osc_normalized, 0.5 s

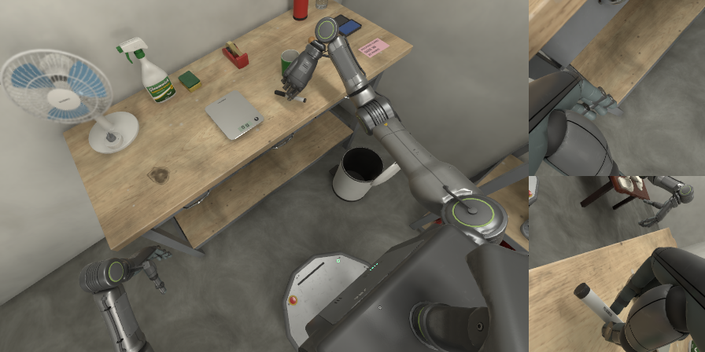R 774 -302 933, 36 17 -92, -42 91 0, 2, tips 18 42 148, 19 72 150, 8 53 77, -12 49 69, -25 48 62. L 539 462 785, -46 1 -89, -84 32 43, 114, tips 18 13 147, 25 -124 148, 5 -125 149, -15 -125 145, -33 -123 122. Camera 240 163 1645, 39 -20 -90, -60 -80 -8

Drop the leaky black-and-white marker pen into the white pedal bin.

[-0.221, -0.139, 0.038, 0.016, 0.013, -0.108, 1.00, 0.000, 0.000, 0.000, 0.000, 0.000, 0.000, 0.000, 0.000, 0.000, -0.003, 0.009, 0.000, 0.000, 0.000, 0.000, 0.003, 0.001, -0.002, 0.000, 0.000, 0.000, -1.00, 0.000, 0.000, 0.000, 0.000, 0.000, 0.000, 0.000, 0.000, 0.000, 0.000, 0.000, 0.000, 0.000, 0.000, 0.000]
